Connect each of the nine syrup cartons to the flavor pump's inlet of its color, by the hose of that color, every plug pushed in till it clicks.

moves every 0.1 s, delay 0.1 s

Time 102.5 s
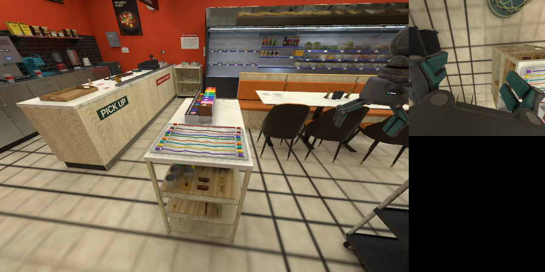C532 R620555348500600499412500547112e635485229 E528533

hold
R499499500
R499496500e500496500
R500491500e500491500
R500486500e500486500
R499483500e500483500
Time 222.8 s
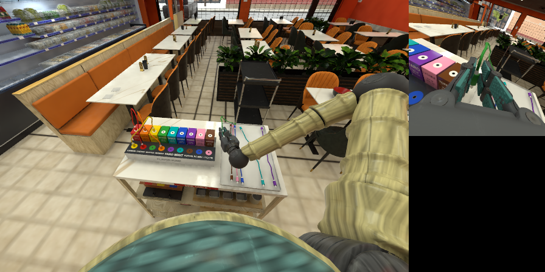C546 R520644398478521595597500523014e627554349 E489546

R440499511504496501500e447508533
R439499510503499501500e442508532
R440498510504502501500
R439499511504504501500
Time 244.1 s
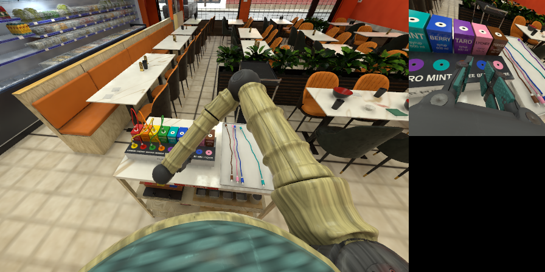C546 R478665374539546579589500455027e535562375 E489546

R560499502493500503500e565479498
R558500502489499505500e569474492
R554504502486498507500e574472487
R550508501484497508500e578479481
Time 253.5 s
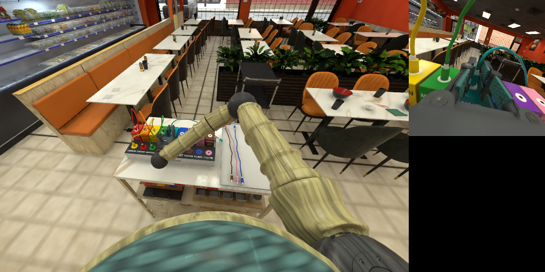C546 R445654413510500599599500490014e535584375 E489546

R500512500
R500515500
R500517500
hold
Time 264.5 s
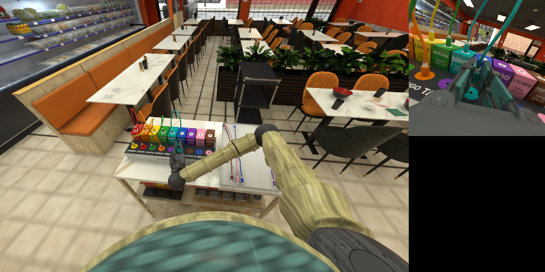C546 R458665390491501600600500509014e569620367 E489546

R500501500500500500500
hold
hold
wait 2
R500500500
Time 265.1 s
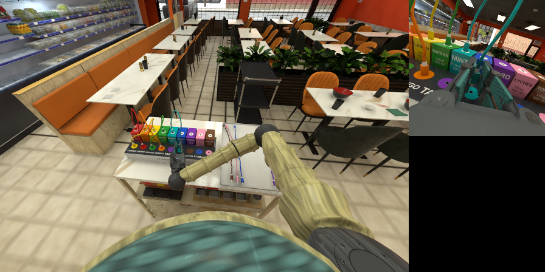C546 R458666390491501600600500509014e569620367 E489546

hold
R500500500
R500500500
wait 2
R500501498
R500502496
R500503495501500500500
R501503495
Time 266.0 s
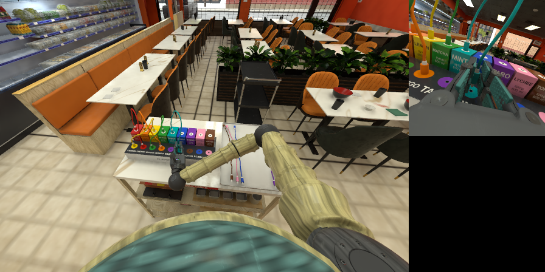C546 R458666390491501600600500509014e569620367 E489546

R501504497
R500504500
R500504502
R500503503
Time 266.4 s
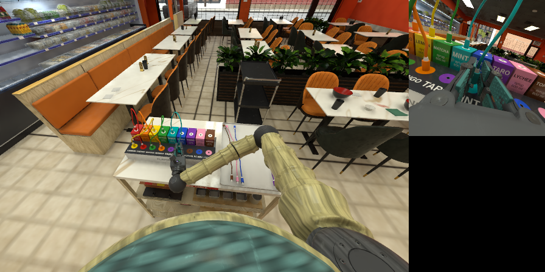C546 R458668388491500600600500509014e569621366 E489546

R500502503
R500501502
R500501502
R500502503
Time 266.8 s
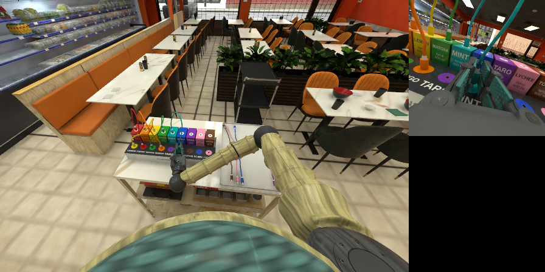C546 R458669390491500600600500509014e569622366 E489546

hold
R500501502
R500502502
R500500500
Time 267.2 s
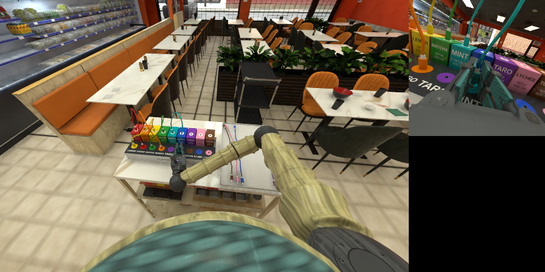C546 R458670390491500600600500509014e569622366 E489546

hold
hold
hold
hold
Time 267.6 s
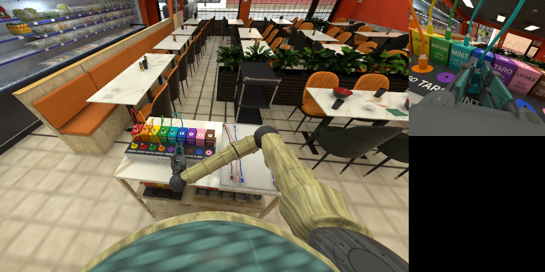C546 R458670390491500600600500509014e569622366 E489546

hold
R499500499
hold
R499501499
R499502499
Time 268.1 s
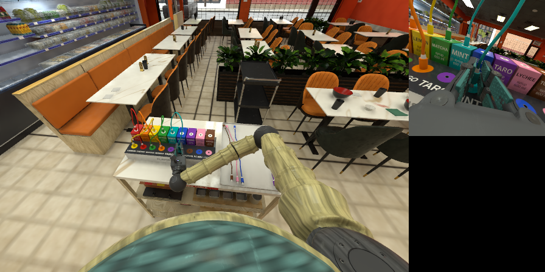C546 R458670390491500600600500509014e569622366 E489546

R499504499
R500507500
R500507500
hold
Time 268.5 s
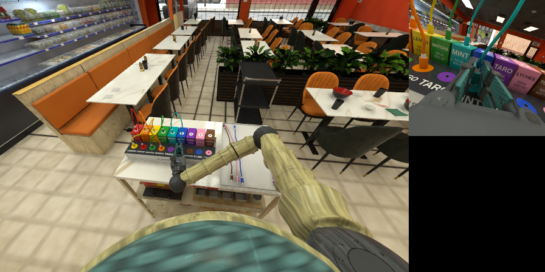C546 R458671390491499600600500509014e568623366 E489546

hold
R499509500
R499512500
R499514500
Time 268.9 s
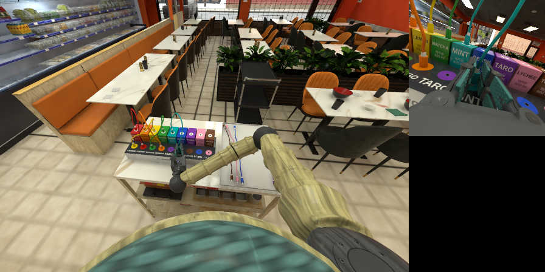C546 R458671390491499600600500509014e568623366 E489546

R499516500
R499516501
R499514501
R499507501
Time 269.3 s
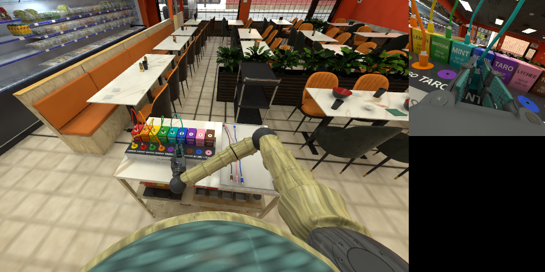C545 R458673391491497600600500509014e567624366 E489546

R499502501
R499501500
hold
hold
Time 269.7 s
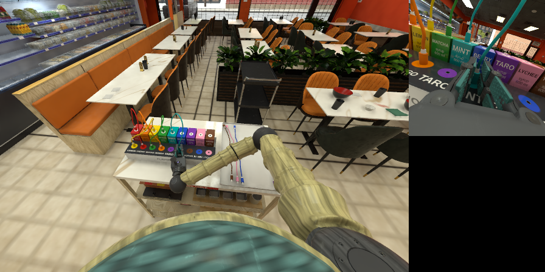C546 R458673390491500600600500509014e568624366 E489546

R500500500500500500500
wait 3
R499500500500500500513
hold
hold
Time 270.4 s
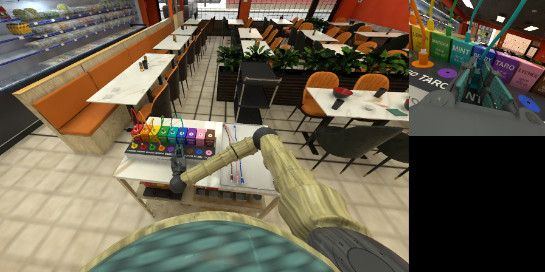C546 R458673390491500600600500509017e568624366 E489546

hold
R500500498
R501499493
R502498487499500500500
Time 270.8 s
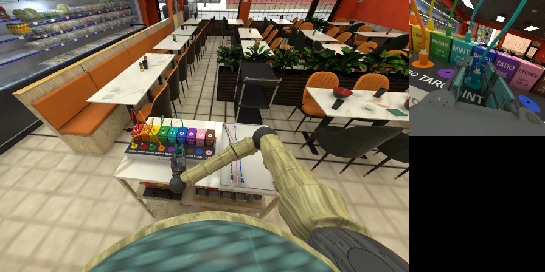C546 R458673390491500600600500509027e568624366 E489546

R506495481496502500500
R513492477493504500500
R522489475488506500500
R531488477484507500500
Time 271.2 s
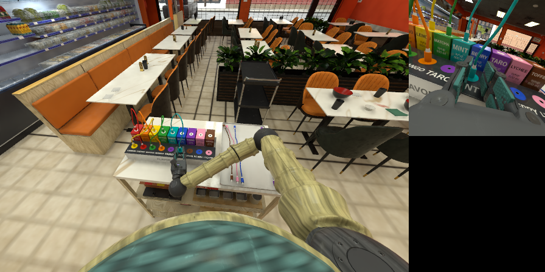C546 R461671382494506600600500506027e570625365 E489546

R541488483483507500500
R550490490484506500500
R556493496487503499500
R558495500489500499500
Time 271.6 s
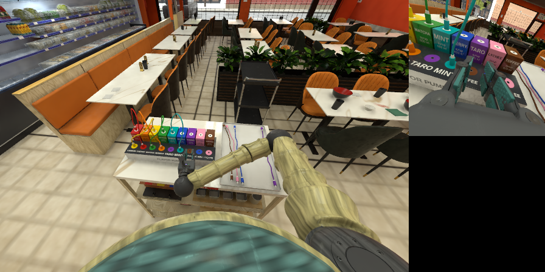C546 R478666375503529596600501497027e586623362 E489546

R558497502487499500500
R558500503482499501500
R558504501476499501500
R557508497472500500500
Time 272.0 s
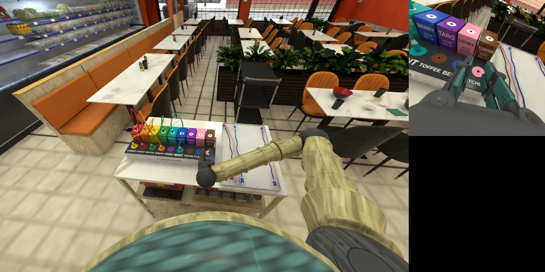C546 R503665375502549587600500498027e616612352 E489546

R554513490470501500500
R549517481469502501500
R541516470470503501500
R537514461472503501500e534486465
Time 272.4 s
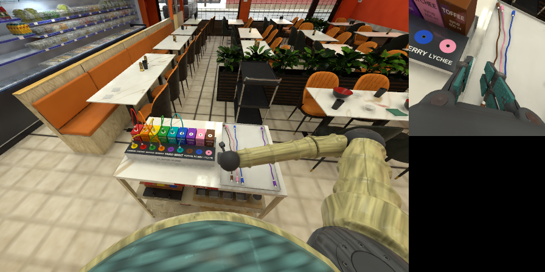C546 R526670371502581559600500497027e642598335 E489546

R535511455473503501500
R534509454474503502500
R530505458476502502500
R525504464480501501500
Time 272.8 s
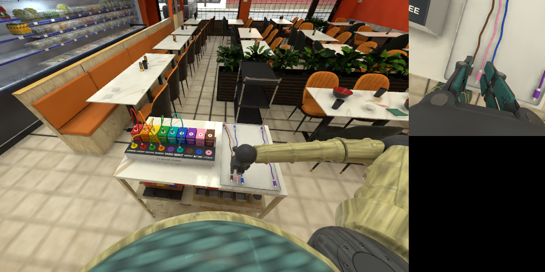C546 R542675353501597524600501493027e656591319 E489546

R518503475485500500500
R511502485490500500500
R505501493
hold
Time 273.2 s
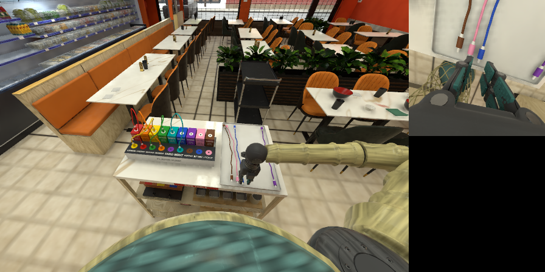C546 R550676341500600502600501492027e663587310 E489546

hold
hold
hold
R500502507501499500485
R501505515503499499500
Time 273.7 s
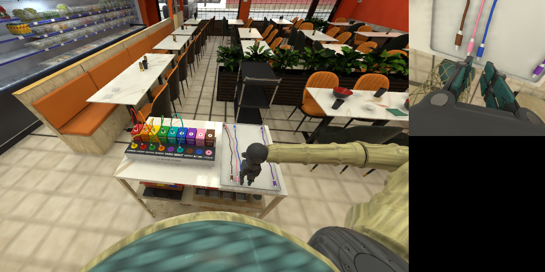C546 R551676341500600500600500492027e663587310 E489546

R501510526506499499500
R501513533508499500500e496507505
R502516533507499500500
R502517526506499499500
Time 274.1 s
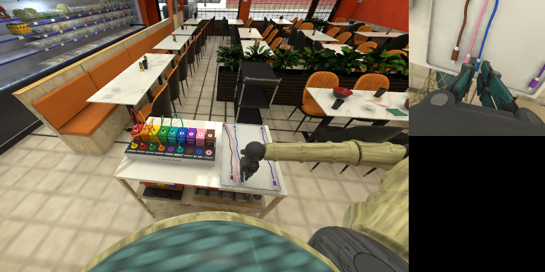C546 R552680351500600508600500493012e661589312 E489546

R500516516
R500515507503500500500
R500511501
R500506499501500500525
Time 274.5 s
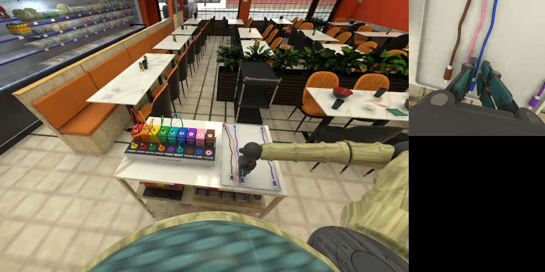C546 R552687359501599513600500494012e659592315 E489546

R499502499500500500500
hold
hold
R500499500500500500486
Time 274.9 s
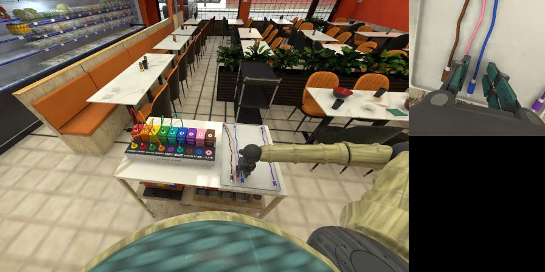C546 R552689358501599514600500494037e659592315 E489546

hold
R500500499
R500501493497500500500
R499501487494500500500
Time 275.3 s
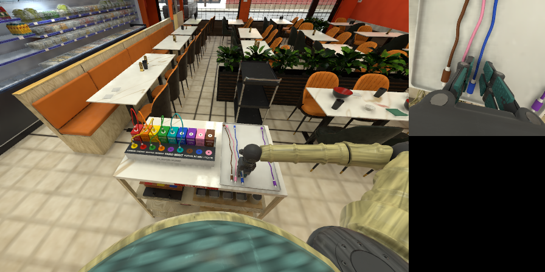C546 R552689358501599514600500494024e659592315 E489546

R499501486491500501500
R498501488490500501500
R499504493493500500500
R499506498497500500477
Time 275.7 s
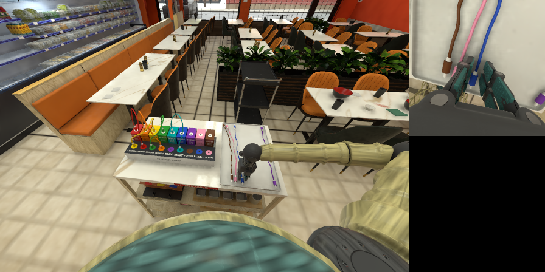C546 R552690353500600502600500494023e659592315 E489546

hold
R499501500
hold
hold
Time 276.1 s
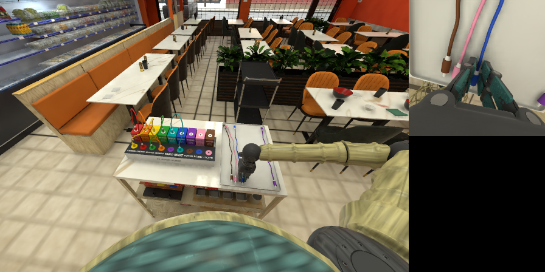C546 R552691353500600500600500494014e658592316 E489546

hold
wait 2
R499494501
R499486503502500500500
R497476508506500499500e503495497
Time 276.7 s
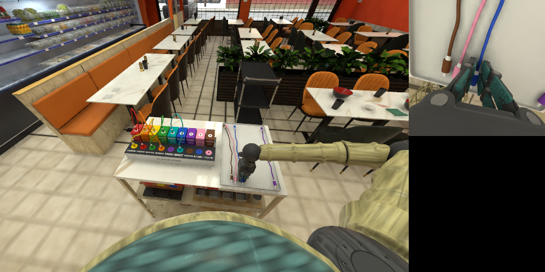C546 R552690353500600500600500494014e659592316 E489546

R495470514511500499500e503494497
R492465522519500498500e500495500
R489464530525501498500e498497503
R487465535530501497500
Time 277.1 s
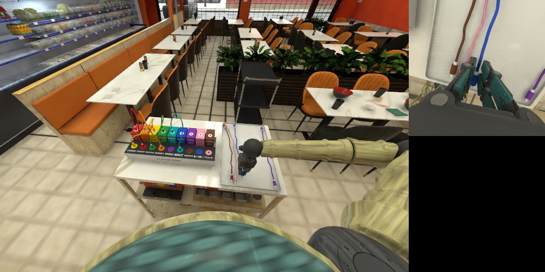C546 R550678359501599516600500494014e660589315 E489546

R485466537534501497500
R485467537535501497500
R485466538535501497500
R485466538535501497500e484514519
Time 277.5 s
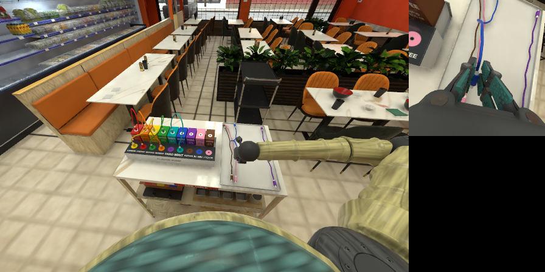C546 R544664374505581559600499492014e656590320 E489546

R484466537535501497500e482517520
R479470533532501497500e478520524
R473475529528500498500e471520528
R464482525522500498500e463518535
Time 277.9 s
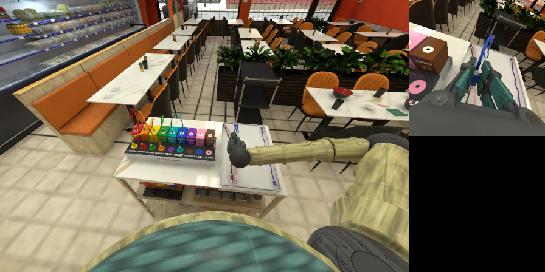C546 R537649390509544589600499490014e648596329 E489546

R456488521517500498500e456518539
R448495516511500499500
R443498513508500499500
R442498512506500499500
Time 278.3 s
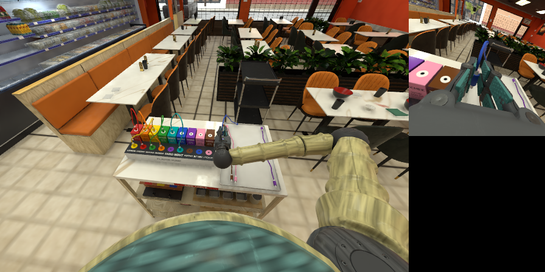C546 R519644399510520598600500490014e630604344 E489546

R442499511505500499500
R442500511506500499500
R442500512506500500500e442516523
R443502512505499500500
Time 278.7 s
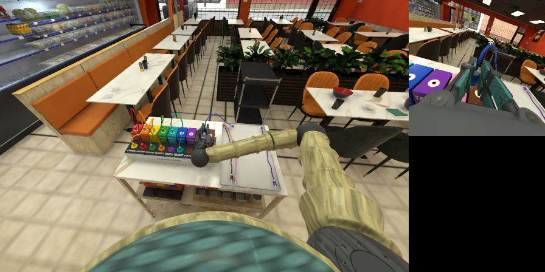C546 R494643405510510599599500490014e605610359 E489546

R444504511505499499500
R450506509504499499500
R457507507503499500500
R467507505502500500500
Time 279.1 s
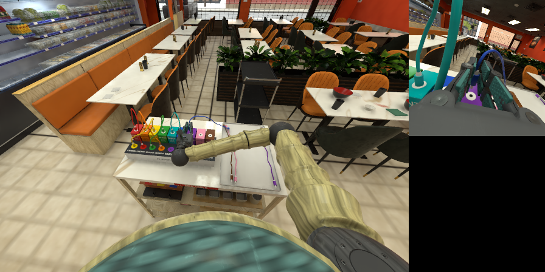C546 R471645410510503599599500490014e581616366 E489546

R477507503
R486505501
R493503501
R496501500
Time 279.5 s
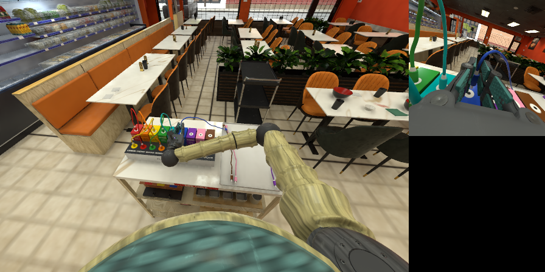C546 R460648411511501599599500489014e570618367 E489546

hold
hold
R500499500501500500500
hold
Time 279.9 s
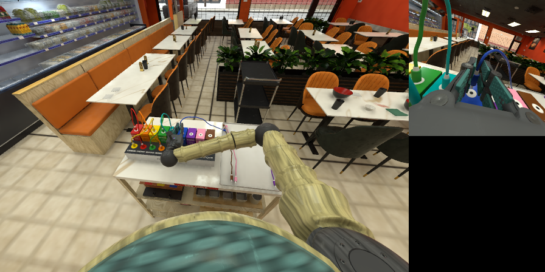C546 R459648411510502599599500490014e569619367 E489546

hold
R502503500
R504505499
R503506499
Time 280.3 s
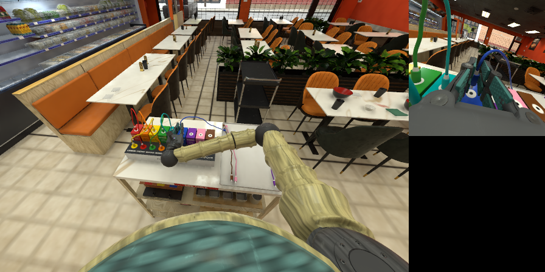C546 R459648412510501599599500490014e569619367 E489546

R501505500
R499506500
R499508500
R500509500
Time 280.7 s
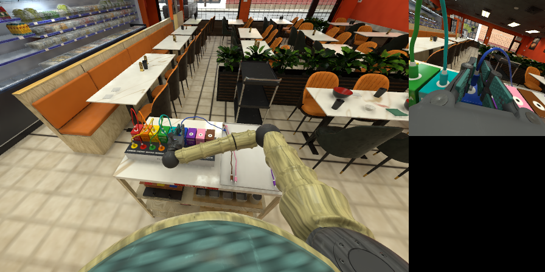C546 R460651411510501599599500490014e570620367 E489546

R500508500
R500507500
hold
hold
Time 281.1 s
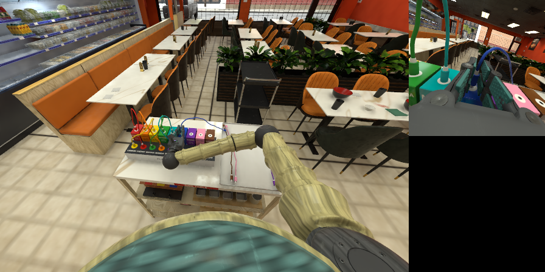C546 R460653412510500599599501490014e569621367 E489546

R500510500
R500514500
R500515500
R501516500
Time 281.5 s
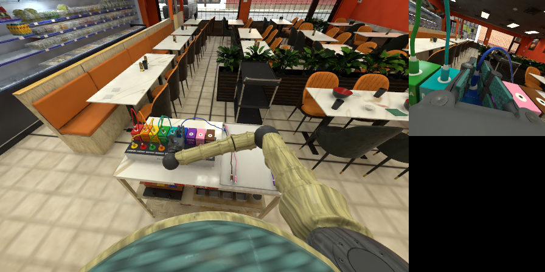C546 R460654412510499599599501490014e569622367 E489546

R501516501
R500515501
R500507500
R501502500
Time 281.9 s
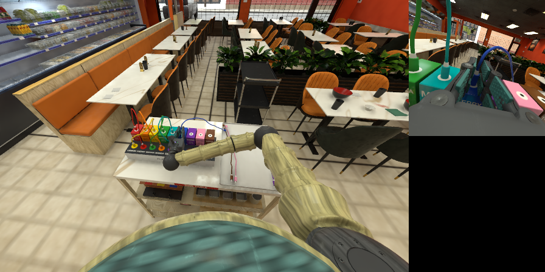C545 R460655412510499599599501490014e569622367 E489546

R501501500
hold
hold
hold
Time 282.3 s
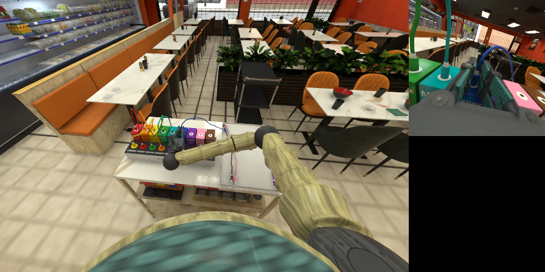C546 R460655411510500600599501490014e569622366 E489546

R500501500500500499513
hold
hold
hold
